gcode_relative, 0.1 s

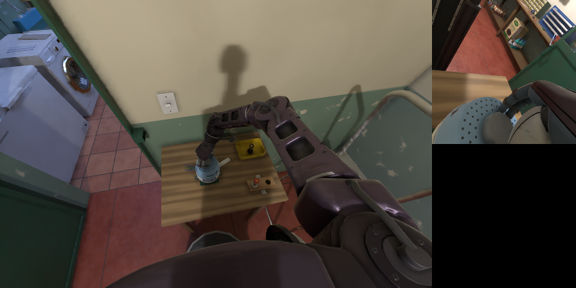R 462 -54 161, 0 1 -100, -63 78 0, 47, tips 12 9 104, 20 69 105, 5 69 105, -8 34 56, -18 33 50. Base. Head -13 56. Camera 121 -19 797, 55 -12 -82, -22 -98 0

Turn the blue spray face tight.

G91 G1 X0.4 Y0.9 Z-0.1 A0.2 B-0.1 C1.9 S47.3
